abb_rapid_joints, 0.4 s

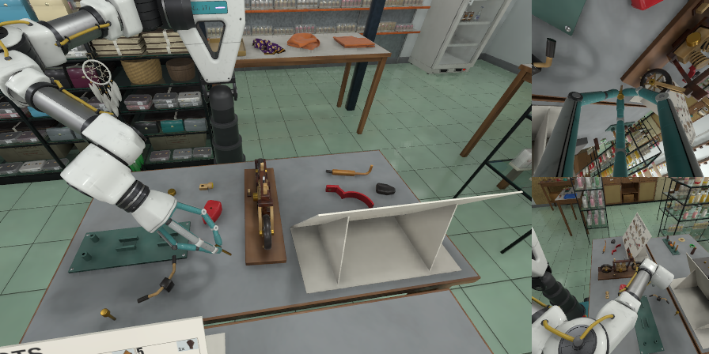R joints 86 39 -102 93 106 -41 -52, 656 -31 897, 14 61 -78, -12 79 59, 8, tips 0 -10 199, 10 5 200, -9 5 200. Torso joints 394. Base. Camera 961 45 1411, -71 10 -69, 14 99 0
MoveAbsJ [85.8,39.5,-102.2,92.8,106.4,-40.6,-52.0], vmax, fine, tool0;
g_MoveTo 8.3;
Set_thumb [0.0,-9.9,199.3];
Set_index [9.9,5.3,199.9];
Set_middle [-9.1,5.3,200.1];
Set_torso [393.7];
Set_base [0.0,0.0,0.0];

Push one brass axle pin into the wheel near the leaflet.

MoveAbsJ [70.0,43.6,-86.6,84.8,134.3,-40.6,-57.2], vmax, fine, tool0;
g_MoveTo 0.0;
Set_thumb [0.0,2.9,194.8];
Set_index [-3.0,-4.6,193.9];
Set_middle [5.3,-5.5,193.6];
